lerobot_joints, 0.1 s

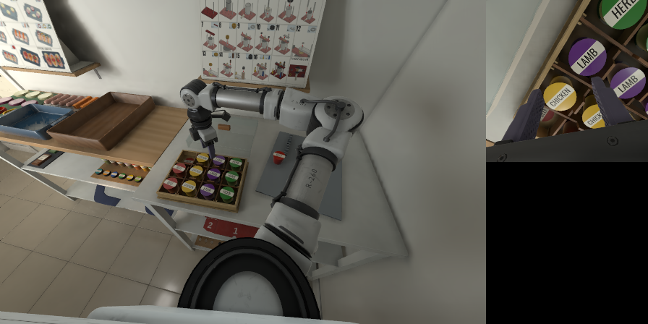R joints 34 106 -89 107 105 -86 125, 686 167 89, 0 0 -100, -79 -61 0, 58. Torso joints 606. Base. Camera 248 5 535, 65 4 -76, 6 -100 0
{"j1.pos": 34.4, "j2.pos": 106.0, "j3.pos": -89.0, "j4.pos": 107.4, "j5.pos": 105.3, "j6.pos": -86.2, "j7.pos": 125.2, "grip.pos": 53, "t1.pos": 606.4, "forward.pos": 0.0, "left.pos": 0.0, "turn_left.pos": 0.0}

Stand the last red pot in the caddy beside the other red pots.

{"j1.pos": 41.9, "j2.pos": 106.1, "j3.pos": -87.9, "j4.pos": 109.4, "j5.pos": 105.6, "j6.pos": -86.7, "j7.pos": 120.0, "grip.pos": 53, "t1.pos": 605.5, "forward.pos": 0.0, "left.pos": 0.0, "turn_left.pos": 0.0}
